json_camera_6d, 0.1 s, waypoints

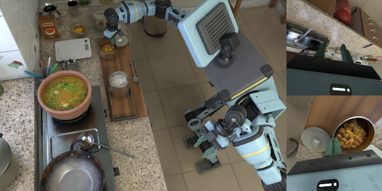R -188 -329 1787, -4 57 82, -55 67 -50, 3. L 234 220 1155, -51 70 50, 50 72 -48, 44. Base. Camera 2157, 3 -57 -82
{"right": {"position": [-0.188, -0.329, 1.787], "rotation": [0.837, 0.466, -0.288, -0.546, 0.675, -0.496], "gripper": 0.003}, "left": {"position": [0.234, 0.220, 1.155], "rotation": [0.696, -0.004, 0.718, 0.502, 0.717, -0.483], "gripper": 0.044}, "base": [0.000, 0.000, 0.000]}

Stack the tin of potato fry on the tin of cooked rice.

{"right": {"position": [-0.187, -0.339, 1.768], "rotation": [0.837, 0.461, -0.295, -0.546, 0.670, -0.502], "gripper": 0.000}, "left": {"position": [0.234, 0.219, 1.155], "rotation": [0.696, -0.004, 0.718, 0.502, 0.717, -0.483], "gripper": 0.044}, "base": [0.000, 0.000, 0.000]}
